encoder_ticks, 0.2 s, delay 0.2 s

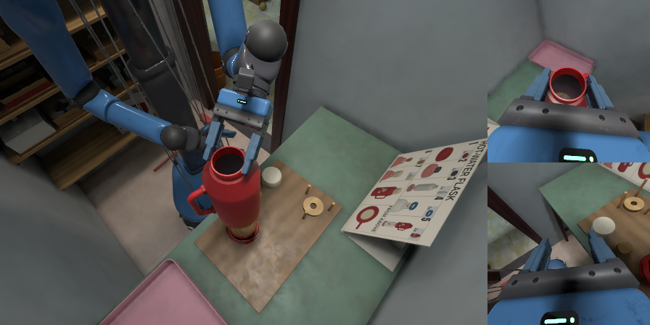R joints -24 -24 108 49 -50 115, 329 36 172, 30 77 -57, 93 -36 0, 72. L joints -24 21 117 34 -88 154, 535 -119 485, 37 -77 -52, -90 -43 0, 67. Torso joints 830. Base. Camera 741 -228 867, -41 29 -86, 65 75 -6
1774,1776,3279,2601,1475,3352,72,1779,2292,3376,2434,1052,3798,67,830,0,0,2048

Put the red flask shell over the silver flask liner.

1774,1775,3279,2601,1476,3351,72,1780,2198,3288,2451,1200,3695,58,831,0,0,2048
